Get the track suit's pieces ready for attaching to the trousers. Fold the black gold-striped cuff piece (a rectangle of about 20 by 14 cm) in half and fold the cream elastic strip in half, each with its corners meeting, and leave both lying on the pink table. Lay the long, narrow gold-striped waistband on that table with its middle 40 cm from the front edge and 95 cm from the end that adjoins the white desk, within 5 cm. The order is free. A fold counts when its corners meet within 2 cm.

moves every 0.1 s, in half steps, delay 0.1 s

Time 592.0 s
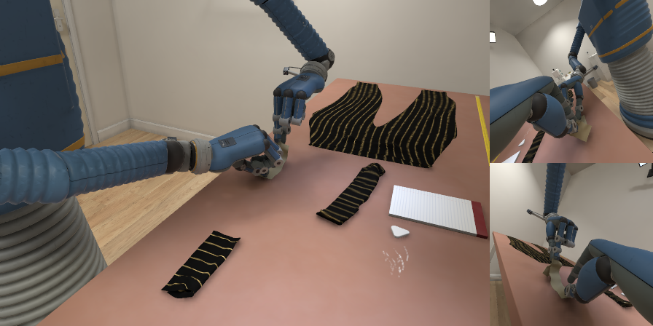C527 R517620480556574538575436516000t527558698i530592701m511570619r482564607e395560361 L528606504479591463546543578000t526441700i531418700m511428601r481431590e486489532

R497500500
hold
Rt499498500
Rt499497500
hold
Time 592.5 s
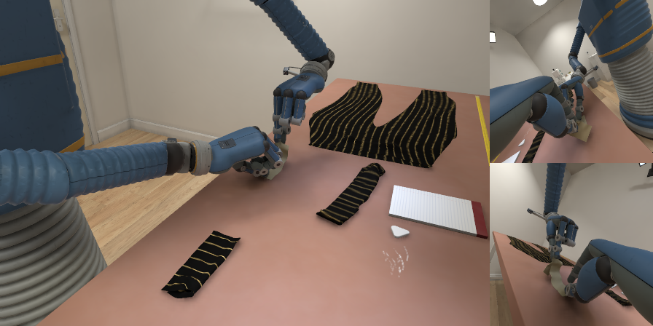C527 R517621480556574538575436516000t527560697i530592701m511570619r482564607e395561362 L528606504479590463546543578000t526441700i531418700m511428601r481431590e486490532

Rt499496501
Rt499496501
hold
Rt499496501
R496498496t499495501 L494498497501500499500
R492500488 L495506494506500497500
R489502480 L493512490510500493500
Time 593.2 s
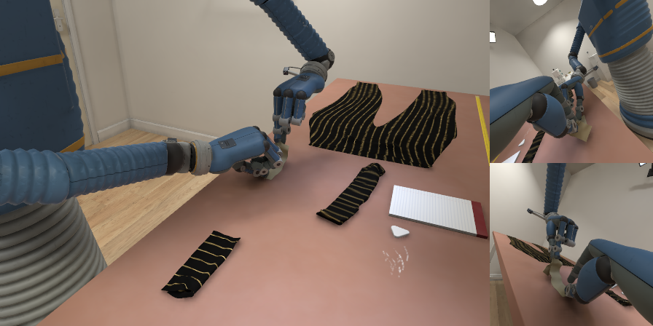C527 R517621480556574538575436516000t527559697i530592701m511570619r482564607e395560362 L528606504479591463546542578000t526441700i531418700m511428601r481431590e486490532

R487504474t498495502 L491518487514500492500
R486504467e489508483 L488520481517500489500
R486504464t498494502e488508478 L487522477517500489500e503476470
R484504463t498493502e487508477 L484522471519500488500
R483502461t498492502 L483520470517500489500
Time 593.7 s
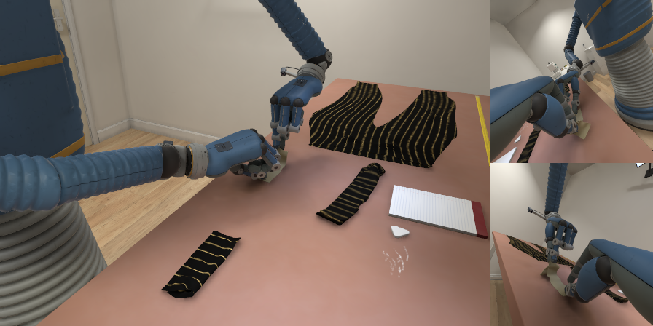C527 R515621475556574538575435516000t527561698i530592701m511570619r482564607e393561358 L527611502484595472547533582000t526441700i531418700m511428601r481431590e487484528

R485502460t497491502 L481520468517500489500
R485502460t497490502 L481518465517500489500
R486502461 L482516463516500491500
R486504461t497490502 L483516464516500491500
R486504464t497490502 L481514465514500492500
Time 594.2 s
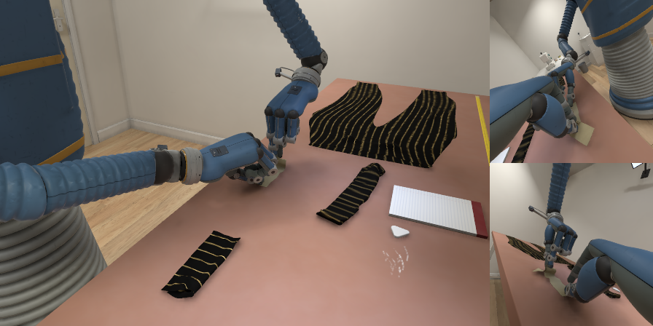C527 R513621469556573539575435515000t527560698i530592701m511570619r482564607e391561351 L525616496490598482549520585000t526442700i531418700m511428601r481431590e486476520

R487504463t497490502 L483512467514500492500
R487504466t496489502 L483512467513500493500
R489504467t496489501e487504483 L484510468512500492500
R490506471 L487508474510500493500
R492506480
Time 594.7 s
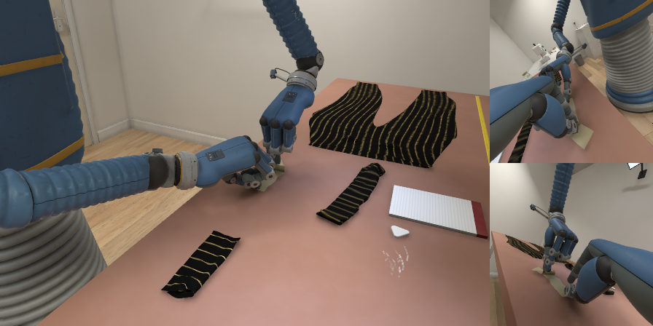C527 R511621463556573539575435515000t527559698i530592701m511570619r482564607e389560346 L522619491495600491549510586000t525443700i531420699m511428601r481431590e486470512

Rt496489502
hold
hold
R496504496 L497498500494500503500
L497502503490500507500
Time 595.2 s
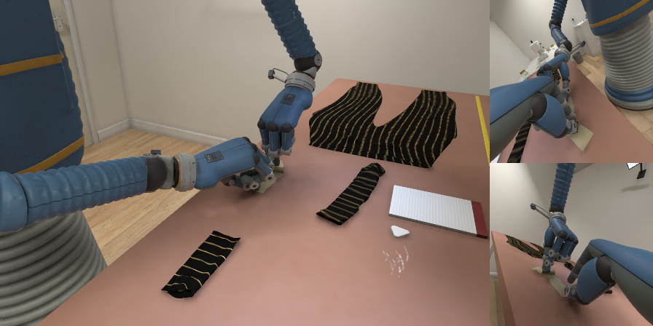C527 R510621461556573539575435515000t526558697i530592701m511570619r482564607e387561344 L522620489496600494550507587000t525443700i531420699m511428601r481431590e485469509

Rt496489503 L497506506486500508500
L497508506484500509500
Rt497489503 L497506506
hold
hold
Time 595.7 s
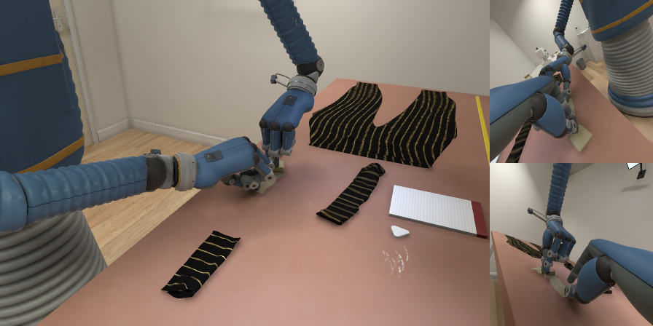C527 R510621461556574539575435515000t526558698i530592701m511570619r482564607e387561344 L522621490492599486549516585000t525442700i531420699m511428601r481431590e486475513

hold
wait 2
L501502504
L504504507t502484495i501506498m500500502r501501502
L505504509t501502498i498488502m500501509r501502508
L505504509t501516498i496474502m500501514r501504511
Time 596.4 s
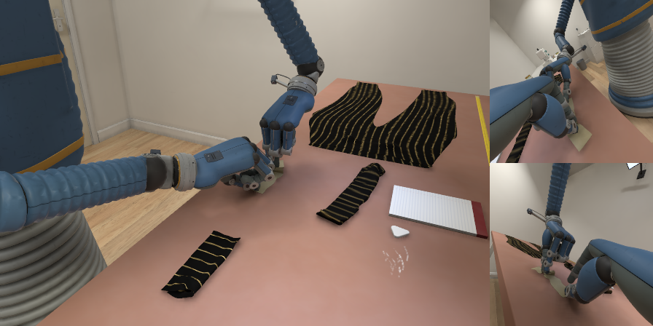C527 R510621461556573539575435515000t526558698i530592701m511570619r482564607e387561344 L522621490491598485549517585000t525442700i531419699m511428603r481432591e487476514

Rt498489502 L503502509t501521499i496470501m500498512r500501509e504526513
L501498507t501525500i497475499m500500509r500501508e502520511
L501498507t500524501i498486499m500500503r500501506
L500500508t500520501i499495499m500501502
L501500507t500515501i500499499m500501501
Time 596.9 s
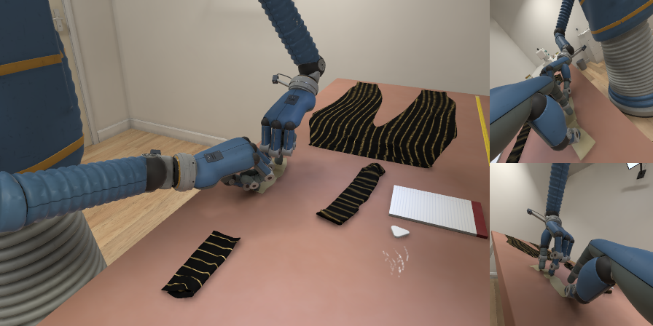C527 R510621461556573539575435515000t527558698i530592701m511570619r482564607e387561344 L523621491491598485549517585027t527461697i527387701m511429618r482435605e487477516

L500502508t500512501
L501502507t500509501
L500502508t500507501
L500502508t500505501
L500502508t500504502
